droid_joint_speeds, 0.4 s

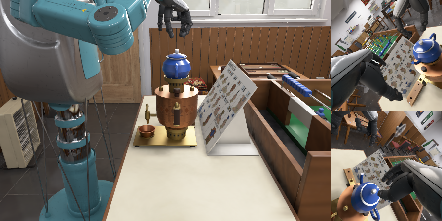R joints 80 32 -53 116 63 -92 41, 474 -79 420, 1 5 -100, 86 51 3, 26, tips 15 26 124, 24 68 126, 6 67 125. L joints 108 43 -84 126 67 -77 66, 453 94 426, 8 -3 -100, -93 35 -9, 61, tips 15 5 124, 15 -98 125, 6 -43 74. Torso joints 344. Base. Camera 471 -1015 529, -4 92 -40, 100 4 -1

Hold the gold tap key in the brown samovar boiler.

[0.00, 0.01, 0.01, 0.05, 0.00, -0.02, 0.03, 0.73, 0.000, 0.000, 0.000, 0.000, 0.000, 0.000, 0.000, 0.000, 0.000, 0.01, 0.01, 0.01, 0.04, 0.00, -0.02, 0.03, 0.37, 0.000, 0.000, 0.000, 0.000, 0.000, 0.000, 0.000, 0.000, 0.000, 0.000, -0.067, -0.002, 0.004]
